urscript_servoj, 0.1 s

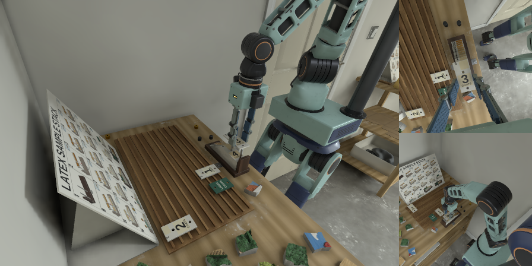R joints -54 18 -55 130 23 41 74, 378 25 128, 0 0 -100, -100 2 0, 41. Torso joints 397. Base. Camera 832 460 533, -47 -69 -55, -85 52 7
servoj([-0.9424, 0.3158, -0.9667, 2.2716, 0.3946, 0.7235, 1.2841])
rq_move(180)
set_torso([0.397])
set_base([0.000, 0.000, 0.0000])

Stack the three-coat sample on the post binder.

servoj([-0.9139, 0.3416, -0.9365, 2.2798, 0.4308, 0.6975, 1.2542])
rq_move(196)
set_base([0.000, 0.000, -0.0001])
